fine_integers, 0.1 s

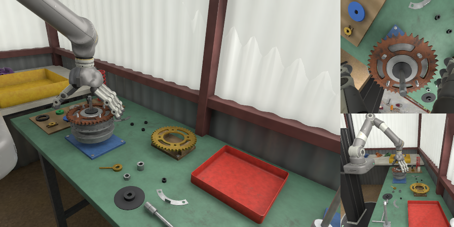R 424 178 869, -4 3 -100, 72 -69 -4, 152, tips 0 -120 156, 30 118 160, 0 117 161, -30 118 160. Base. Camera 140 -581 1243, 61 66 -44, 75 -66 5
42432,17759,86901,-28521,-12244,349,15230,0,-11987,15596,3034,11791,16035,0,11733,16067,-3034,11786,16037,0,0,0

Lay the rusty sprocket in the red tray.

42386,17759,86199,-28519,-12224,293,15230,0,-12037,15610,3034,11814,16012,0,11841,15980,-3034,11862,15970,-9,2,1
